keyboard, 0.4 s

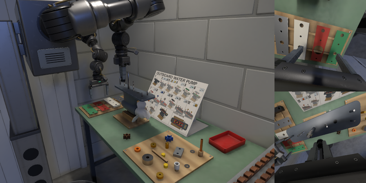R -90 274 1028, 0 100 0, 49 0 -87, 17. L -285 462 1247, 0 100 1, -82 0 -57, 110. Base. Camera 560, -1 34 94, 100 3 0

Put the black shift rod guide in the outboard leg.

R> a22 r14 w84 q3 x8
